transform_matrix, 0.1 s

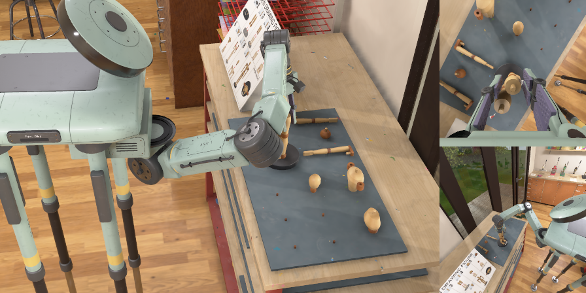R 613 134 172, 15 -23 -96, -80 -60 2, 40. Base. Camera 348 -1246 1293, 4 75 -66, 100 -5 1
matrix: 0.583 -0.799 0.149 0.613 -0.764 -0.601 -0.233 0.134 0.276 0.022 -0.961 0.172; gripper: 0.040
base: 0.000 0.000 0.000

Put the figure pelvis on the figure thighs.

matrix: 0.583 -0.799 0.149 0.612 -0.764 -0.602 -0.233 0.135 0.276 0.022 -0.961 0.175
